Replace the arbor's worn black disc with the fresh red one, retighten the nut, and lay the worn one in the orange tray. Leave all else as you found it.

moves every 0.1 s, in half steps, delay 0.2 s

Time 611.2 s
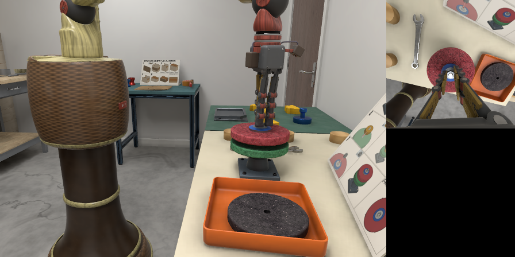C516 R544544423500600500513500401018e467430482

R498496504500536500500
R498496504500524500500
R498496504500512500500
hold
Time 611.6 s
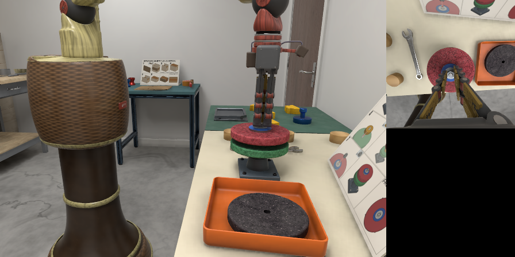C516 R544544423500600500483500401019e467431482

hold
R498496504500502500531
hold
hold
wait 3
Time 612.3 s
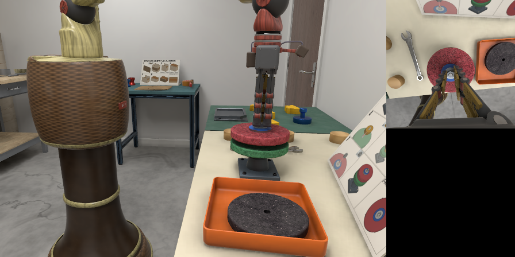C516 R544544423500600500481500402019e467431481

hold
hold
hold
hold
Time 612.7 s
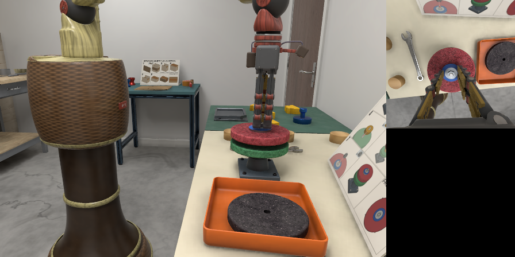C516 R544544423500600500480500402043e468431481

R497492502
R498474504
R496452505499500498500
R490436510495498494500
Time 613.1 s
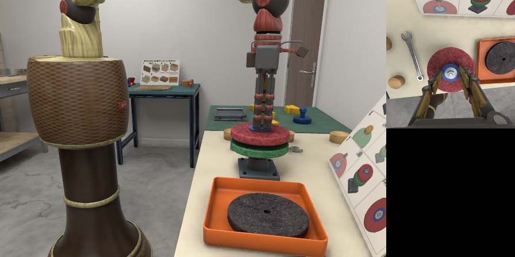C516 R544544423500600501480501402050e467430482

R479436518490496490500
R469448526484496482500
R463464530480494477500
R458472534479494476500
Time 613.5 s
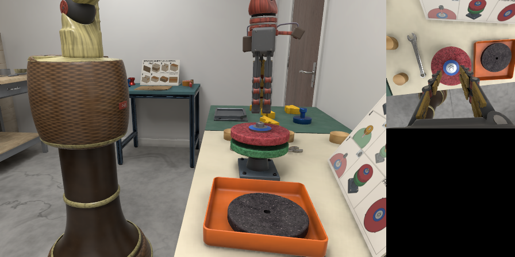C516 R542533424505600497482497402050e463417485

R458472534478494474500
R458470534476492475500
R456470535476492475500
R458470537476494475500
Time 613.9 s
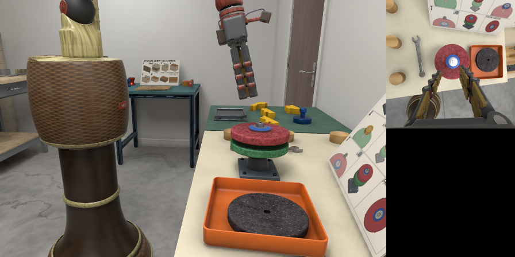C516 R534527431524595481484485402050e450397495

R459470536476494475500
R463472530477494480500
R466478525481496482500
R473482520485496484500
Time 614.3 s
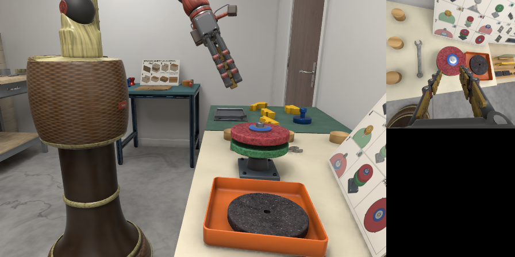C516 R524520438544584466485470406050e437386505

R478486517488496487500
R484488512491498492500
hold
hold
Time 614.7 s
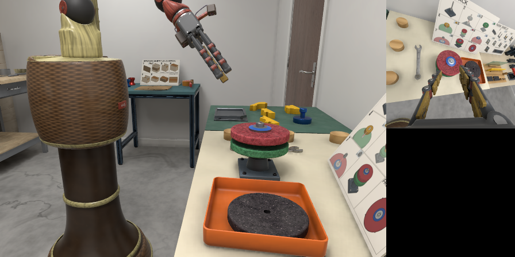C516 R518517443555572458484460410050e431382510

hold
hold
hold
R494496499
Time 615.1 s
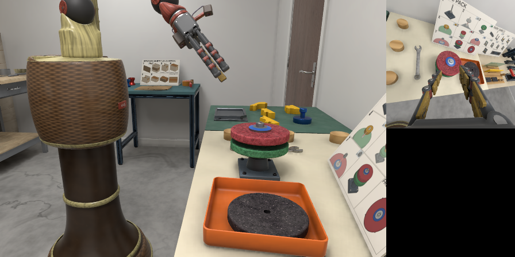C516 R518516443556571457483459410050e430382511

hold
R497496500
hold
hold
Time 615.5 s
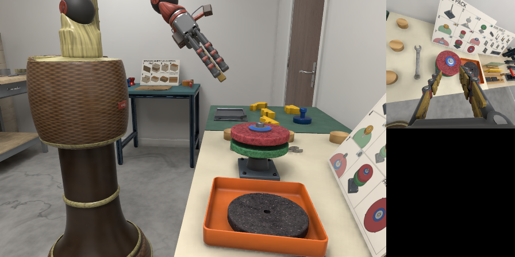C516 R517516443556571457483459410050e430382511

hold
hold
hold
hold
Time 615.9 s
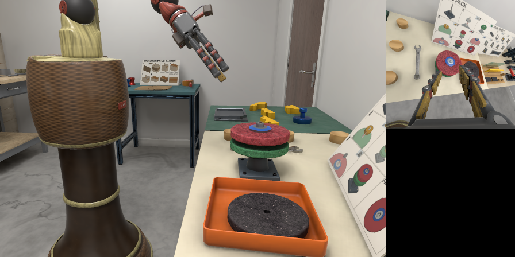C516 R517516443556571457483459410050e430382511

hold
hold
hold
hold
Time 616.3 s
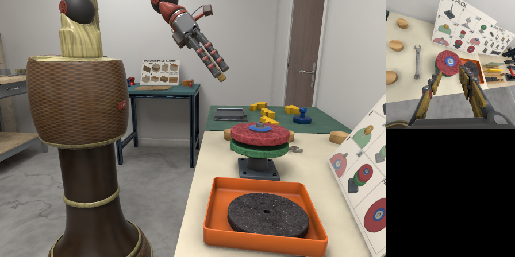C516 R517516443556571457483459410050e430382511

done
